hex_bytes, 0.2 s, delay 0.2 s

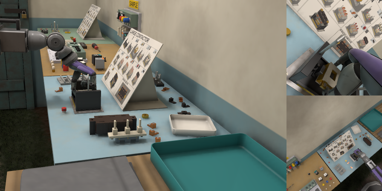R -209 427 1208, 3 99 -14, 95 1 30, 39, tips 15 7 122, 15 86 123, 6 36 87, -9 31 77, -18 33 69. Base. Camera 479, 2 34 94, 100 -5 0

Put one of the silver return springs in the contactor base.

7C276B61280080080096D800800800800800800800800800800800800800800800800800800
